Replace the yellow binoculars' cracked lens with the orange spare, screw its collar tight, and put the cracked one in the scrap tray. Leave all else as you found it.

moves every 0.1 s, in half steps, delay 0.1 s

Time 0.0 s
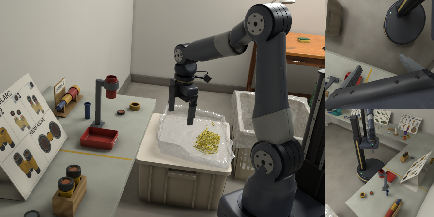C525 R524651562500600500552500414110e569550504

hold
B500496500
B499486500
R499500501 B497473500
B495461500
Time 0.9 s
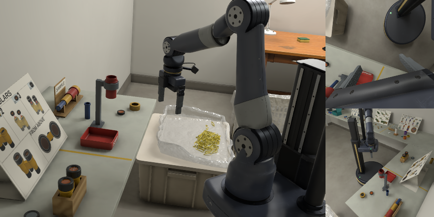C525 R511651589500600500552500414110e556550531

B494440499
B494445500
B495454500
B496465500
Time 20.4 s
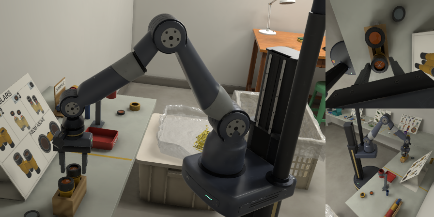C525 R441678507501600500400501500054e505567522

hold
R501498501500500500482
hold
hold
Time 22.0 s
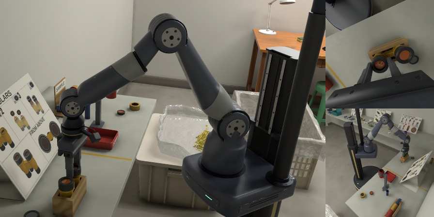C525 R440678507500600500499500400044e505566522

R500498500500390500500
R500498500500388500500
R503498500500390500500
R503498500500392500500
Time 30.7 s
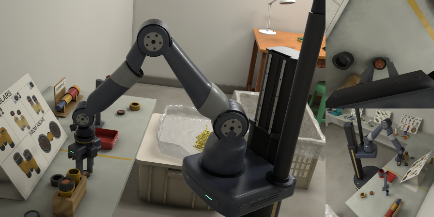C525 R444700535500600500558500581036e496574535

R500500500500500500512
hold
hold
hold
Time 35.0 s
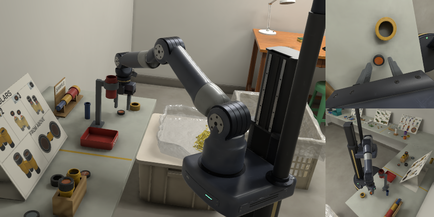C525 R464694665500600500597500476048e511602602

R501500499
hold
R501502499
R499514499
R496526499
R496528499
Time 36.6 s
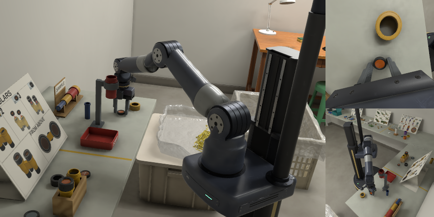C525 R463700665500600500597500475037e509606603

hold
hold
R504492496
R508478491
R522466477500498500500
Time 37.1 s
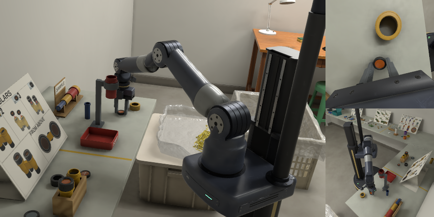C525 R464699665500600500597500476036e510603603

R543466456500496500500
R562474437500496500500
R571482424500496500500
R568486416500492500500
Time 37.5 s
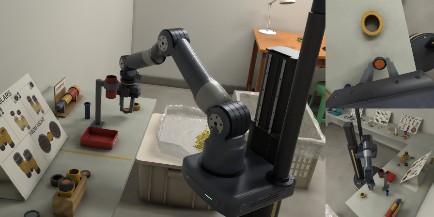C525 R474694655500600500598500478036e517585596

R554486408499490499500
R537486399499486499500
R517484394499480499500
R502482392499476499500
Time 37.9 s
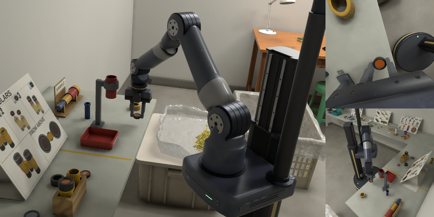C525 R484691634500600500599500487036e522571584

R488484393499472499500
R479484393500470500500
R472484394500468500500
R466482397500466500500
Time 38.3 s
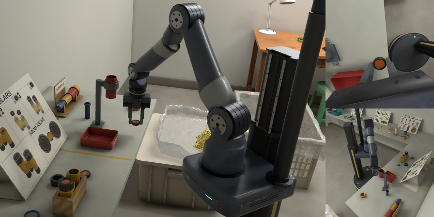C525 R481687611500600501600500508036e521563571

R462484401499464501500
R461484400497464500500
R462484401499464499500
R461484403500464500500
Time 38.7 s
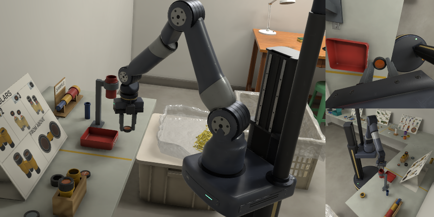C525 R473684590500600501594500534036e519560559

R462486404499464501500
R459484404499462501500
R461484406499462501500
R462484404497464500500
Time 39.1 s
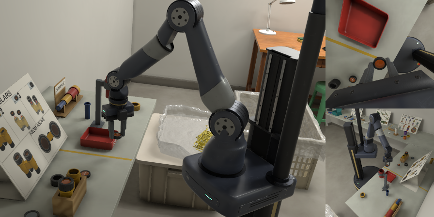C525 R465680569500600501581500559036e518558549

R462484404499464499500
R459484404500464500500
R459484401499464501500
R461484403499464501500
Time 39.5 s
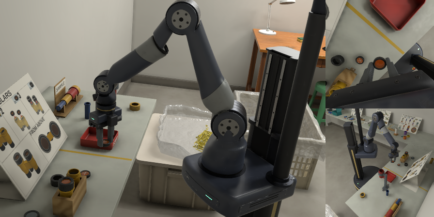C525 R457677548500600501562499579036e516558539

R461484400497464500500
R461484400499466499500
R461484400500468500500
R464486406499470501500
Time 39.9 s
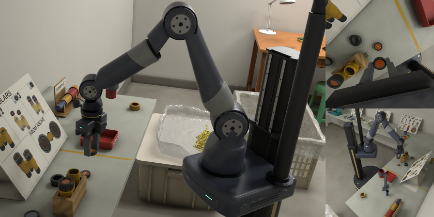C525 R448674526500600501539499592036e512561530

R465486413499472501500
R471488430499478501500
R480492452499486501500
R490494473499492499500
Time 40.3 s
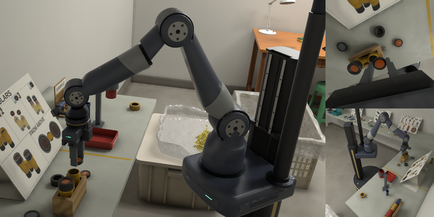C525 R441671509500600501521500598036e509564523

hold
hold
hold
hold
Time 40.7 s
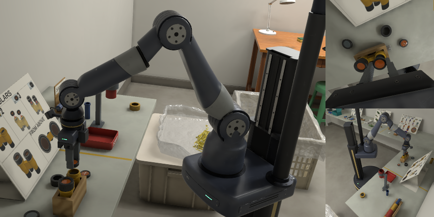C525 R440671507500600500519500598036e508564522

hold
hold
hold
R503500503
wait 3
R501514501
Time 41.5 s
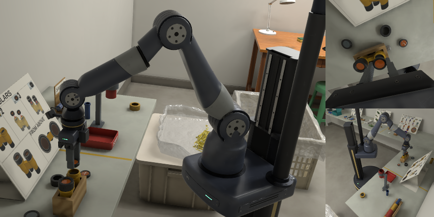C525 R441671507500600500519500598036e508564523

R501530501
R500532500
R500524500
R501512501500500503500
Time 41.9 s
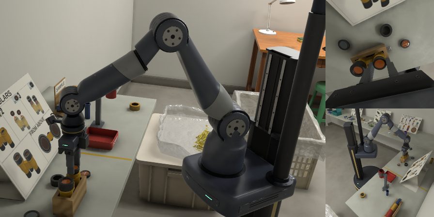C525 R440677507500600500519500598036e505566522

hold
hold
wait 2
R500500500500500500519
hold
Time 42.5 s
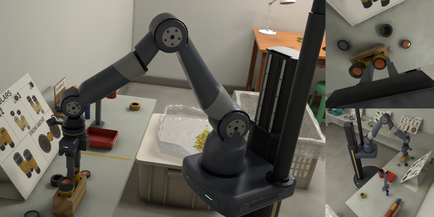C525 R441678507499600500519500598036e506566522

hold
R501498501
hold
hold
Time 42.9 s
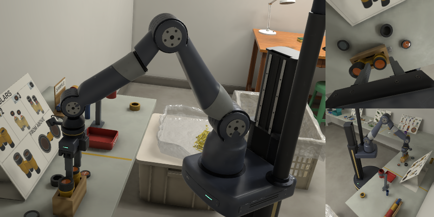C525 R440678507500600500519500598055e506566522

R501488501
R500470503
R485462516500504500500
R458468540500512500500
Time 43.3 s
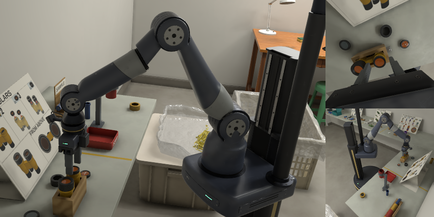C525 R439673508499600500520500598055e507565523

R441498557500516500500
R436536563500516500500
R445568553500512500500
R465584536500508500500
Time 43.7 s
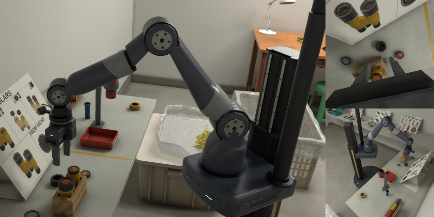C525 R426679520500600500530500595055e497573528

R482580519
R494558506
R500532503
R501512501
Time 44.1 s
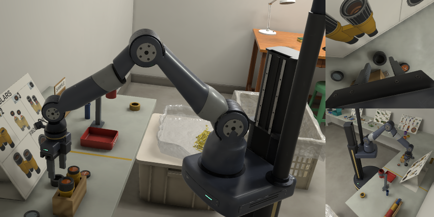C525 R424692523500600500532500595055e490581528

hold
hold
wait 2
R501516501
R501534501
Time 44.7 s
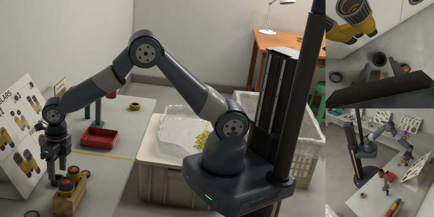C525 R424694523500600500532500595055e489581528

R501538501
R503526500
R503514500
hold
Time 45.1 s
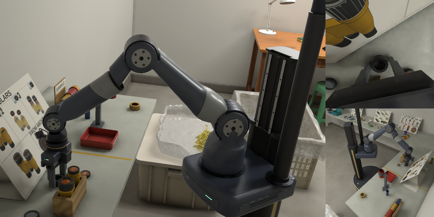C525 R424700523500600500532500595055e487585528

hold
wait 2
R500498500500500500480
hold
hold
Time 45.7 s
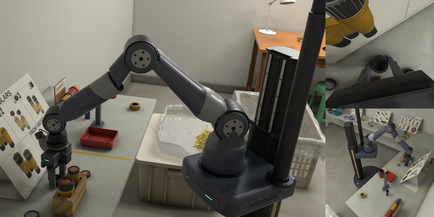C525 R424700523500600500532500595044e487585528

hold
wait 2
R501490501
R501476501
R503454500
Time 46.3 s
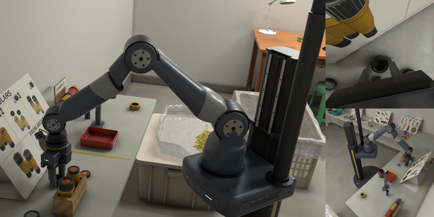C525 R424699523500600500532500595044e488584528

R506434497
R511418491500498500500
R517408486500494500500
R528410477500488500500
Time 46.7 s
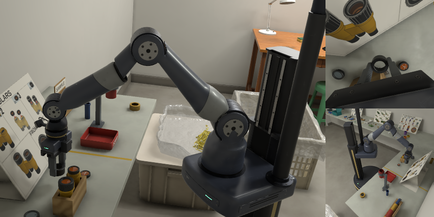C525 R425684521499600500531500595044e495575528

R542422463499482499500
R553450451499478499500
R556480449500476500500
R548502457500478500500
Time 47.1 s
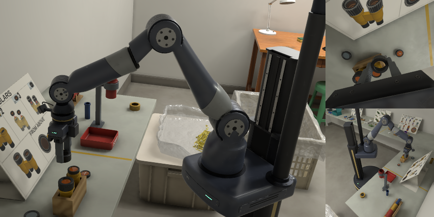C525 R434670513499600500517500598044e506565524

R534510471500484500500
R520508483
R508502494499498499500
hold
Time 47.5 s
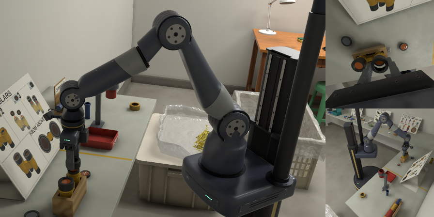C525 R440672507500600500508500600044e508564523

hold
hold
hold
R500502500
R500506500
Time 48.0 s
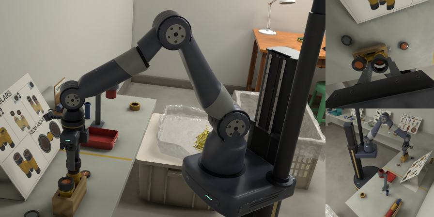C525 R440672507500600500508500600044e508564523

R500508503
R501510501
R501510501
R501510501
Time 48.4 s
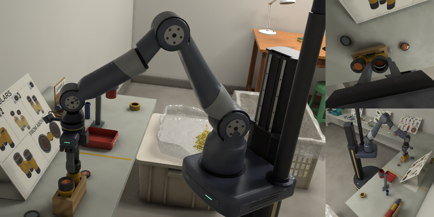C525 R440675507500600500508500600044e507565522

R501510501
R501508501
R500508500
R501510501
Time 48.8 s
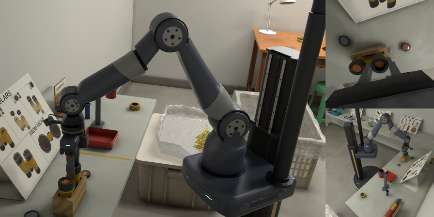C525 R440677507500600500508500600044e506566522

R501508501501512501500
R501504501501532501500
R501500501500560500500
R501500501500588500500
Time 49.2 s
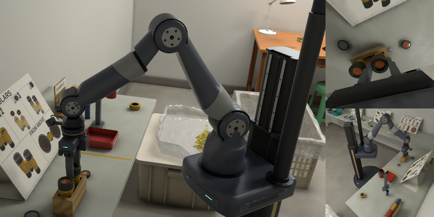C525 R440678507500600500531500595044e505566522

R501500501500604500500
R503500503500610500500
R503500503500610500500
R503500503500610500500
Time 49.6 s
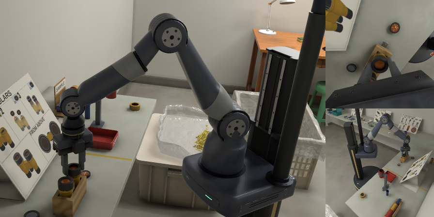C525 R440678507500600500590500544044e505566522

R503500503500610500500
R503500503499610499500
R503500503499608499500
R501500501500610500500
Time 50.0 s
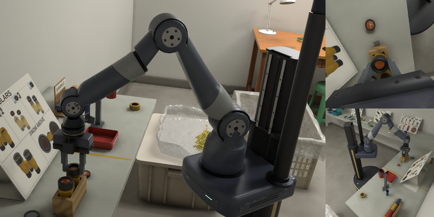C525 R440678507500600500593500464044e505566522

R501500501501610499500
R501500501501610499500
R501500501500610500500
R504500501500608500500
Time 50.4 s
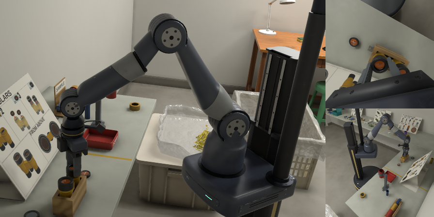C525 R440678507500600500537500407044e505566522

R503500500500608500500
R501500501500610500500
R501500501500610500500
R501500501500608500500
